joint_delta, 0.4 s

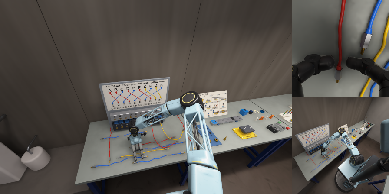R joints 24 77 56 109 -88 53 -108, 634 192 17, 1 1 -100, -99 -15 -1, 19, tips 0 -22 158, 30 124 157, 0 20 160, -30 125 156. Torso joints 684. Base. Head -9 36. Camera 27 190 1002, 80 -12 -58, -15 -99 0

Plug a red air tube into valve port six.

R494512489494482492505499t500499500i500500500m500500501r500500500 B500500500 E499500
